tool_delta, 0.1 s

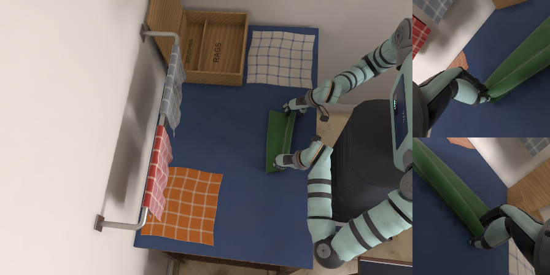R 216 1347 643, 1 100 0, -98 1 20, 32, tips 12 17 105, 17 62 106, 4 62 106. L 152 1316 426, 1 100 0, 99 0 -13, 0, tips 13 -30 105, 19 -41 105, 4 -40 105. Base. Camera 1364, -8 92 38, 100 9 0

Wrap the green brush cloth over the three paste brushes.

R500500504500500500501m500501500 L500500500t501480493i498513494m499504497 B500500500
